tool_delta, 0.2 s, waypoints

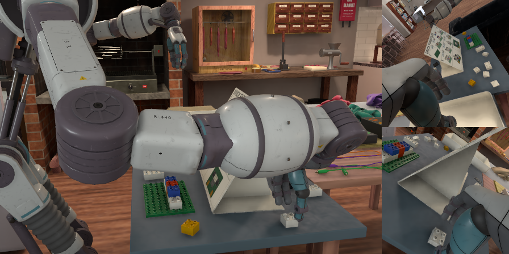R 234 395 736, 0 100 0, -19 0 98, 56, tips 21 20 153, 34 96 155, 9 96 154. L -65 117 1541, 0 100 1, -43 0 90, 46, tips 21 -25 153, 33 -91 155, 9 -91 154. Base. Camera 1224, 0 26 97, 100 2 0

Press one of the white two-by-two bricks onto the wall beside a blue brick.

R500500500500500500501t500500500i500501500m500501500 L500500500500500500499t500500500m500500500 B500500500
